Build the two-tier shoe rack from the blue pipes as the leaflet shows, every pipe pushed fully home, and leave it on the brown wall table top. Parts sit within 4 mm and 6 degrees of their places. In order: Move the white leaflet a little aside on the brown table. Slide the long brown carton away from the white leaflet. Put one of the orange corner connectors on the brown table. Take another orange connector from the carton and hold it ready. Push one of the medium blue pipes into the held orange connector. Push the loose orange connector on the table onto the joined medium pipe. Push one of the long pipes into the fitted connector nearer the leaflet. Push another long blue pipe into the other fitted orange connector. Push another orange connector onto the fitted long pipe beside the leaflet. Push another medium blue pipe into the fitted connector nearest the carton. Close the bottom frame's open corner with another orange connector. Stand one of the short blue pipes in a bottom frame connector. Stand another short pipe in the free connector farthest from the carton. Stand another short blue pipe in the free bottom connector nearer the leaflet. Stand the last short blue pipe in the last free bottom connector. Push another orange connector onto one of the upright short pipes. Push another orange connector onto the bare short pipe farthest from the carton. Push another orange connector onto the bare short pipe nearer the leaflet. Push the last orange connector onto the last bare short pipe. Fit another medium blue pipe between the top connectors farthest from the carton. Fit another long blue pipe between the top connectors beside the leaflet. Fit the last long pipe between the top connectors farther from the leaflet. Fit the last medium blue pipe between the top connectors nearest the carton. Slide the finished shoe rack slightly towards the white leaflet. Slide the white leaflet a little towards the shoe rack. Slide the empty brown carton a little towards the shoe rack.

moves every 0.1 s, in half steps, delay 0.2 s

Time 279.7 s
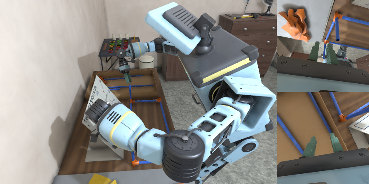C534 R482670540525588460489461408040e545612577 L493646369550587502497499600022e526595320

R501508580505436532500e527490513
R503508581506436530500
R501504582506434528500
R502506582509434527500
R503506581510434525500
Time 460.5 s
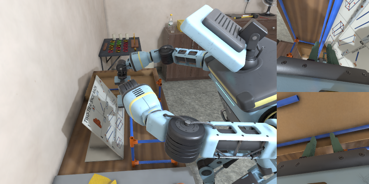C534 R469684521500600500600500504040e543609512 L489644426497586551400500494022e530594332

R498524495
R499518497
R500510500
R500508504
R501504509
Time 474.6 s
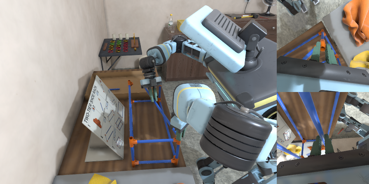C534 R523651451515586451596500529011e568597534 L542647380500600501434500425015e544565307

R540498507500516500500
R538500506498514499500 L500500500500496500500
R533500504498514499500 L500500500500496500500
R521500502
hold
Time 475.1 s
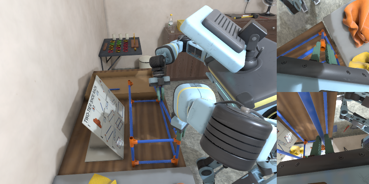C534 R533651453506586449599501514011e579599540 L543647380500600501436500423015e544565307

hold
hold
R501500498
R501500496
R502500494
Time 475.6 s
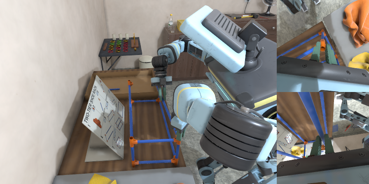C534 R534651452506586449599501513011e579599540 L543647380500600501436500423015e544565308

R500500494
hold
hold
hold
R501498498
R502498494
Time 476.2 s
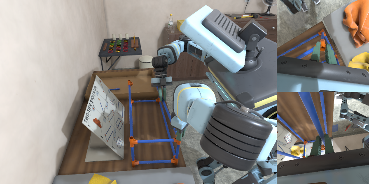C534 R534651451506586449599501513011e579599540 L543647380500600501436500423015e544565308

R501500492e493492497
R500500494
R500498496
R501498496
R501500496
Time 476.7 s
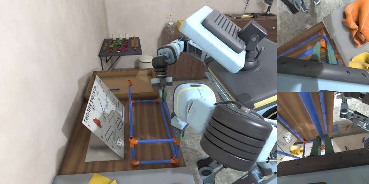C534 R534651450506586449599501513011e577598539 L543647380500600500436500423015e544565307

hold
hold
L500500500
L501500498500500500510
L501500498500500500508
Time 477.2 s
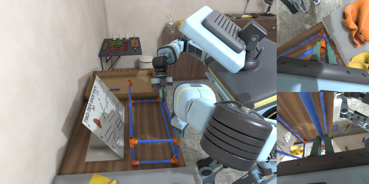C534 R534651450506586449599501513011e577598539 L543647380500600500436500423015e544565307

hold
hold
L499498502
L500478504502500501500e509484499
L500460511504504501500
L495466541512518502500
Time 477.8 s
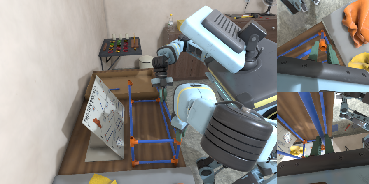C534 R534651450506586449599501513011e577598539 L543646380500600501437500423023e545563307

L489480573521534506500
L487490596527544508500
L487496606530546512500e473522541
L485496612532548517500
L485494612533548519500
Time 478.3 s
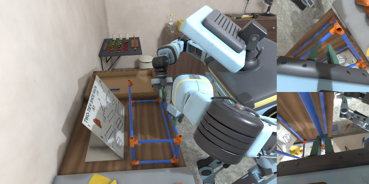C534 R534651450506586449599501513011e577598539 L540640400497598521416508447023e541566314

L486496608533546521500
L487500600528542522500
L491516567519528516500e485524533
L496530533512512509500
L498524512505504504500
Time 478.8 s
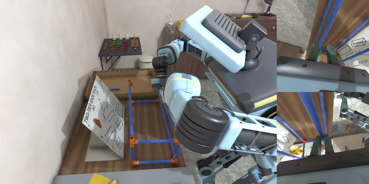C534 R534651450506586449599501513011e577598539 L537641427494588547401501485023e535575326

hold
hold
hold
L501520498
L499540497503500499500
L498542499
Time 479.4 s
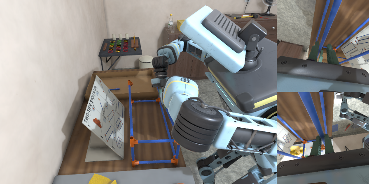C534 R534651450506586449599501513011e577598539 L537644428493587549401500487023e534577327

L500532500
L500518500
L500506500
hold
hold
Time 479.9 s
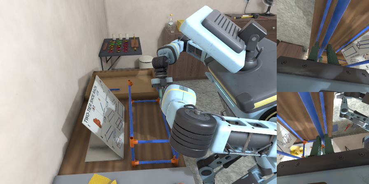C534 R534651450506586449599501513011e577598539 L537652428494586550401500487023e532582327

L500500500500500500477
hold
hold
hold
hold
hold
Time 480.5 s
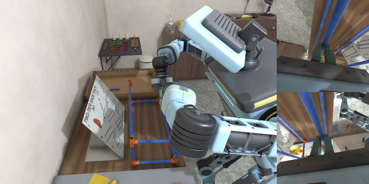C534 R534651450506586449599501513011e577598539 L537652428494586550401500487011e532582327

R499498497
R497496497500500500511
R497496497
R498498499
hold
R500496500
R500478500
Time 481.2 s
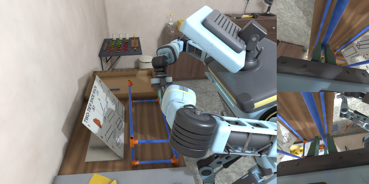C534 R533651449506586449599501514022e577597539 L537653428494586550401500487011e532582327

R500460506503502499500
R495460528508512495500
R489466551517522489500
R485476578525530486500
R481482593531538486500
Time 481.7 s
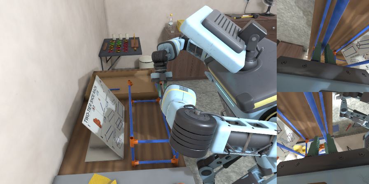C534 R533643454505588453600498507022e578596539 L537652428494586550401500487011e532582327

R480486602533544487500
R479484603532546489500e521492506
R479484603533546493500e521490506
R479486603532544495500
R481490600531544497500
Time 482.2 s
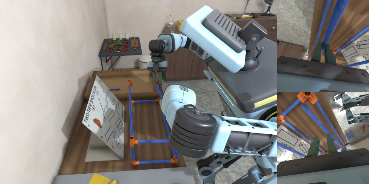C534 R527637483502598480592491462022e585594542 L537652428494586550401500487011e533582327

R483496588528540500500
R489516556519524501500
R495534524509510499500
R497526507
R499510502
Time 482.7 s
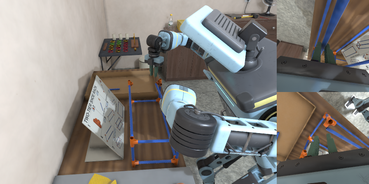C534 R523639501500600499578500437022e588595543 L537652428494586550401500487011e532582327

hold
hold
R523502500
R548504504502502501500
R556504505
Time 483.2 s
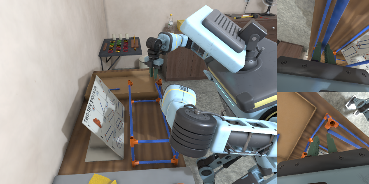C534 R525641501500600500578500437022e590596543 L536653428494586550401500487011e533582327

R548506504500502500500
R527504502
R509502499
hold
R500500500
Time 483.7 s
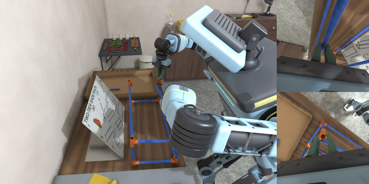C534 R535642502500600500577501436022e598600545 L537652428494586550401500487011e532582327

hold
hold
hold
R499500502
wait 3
R500510500500502500500
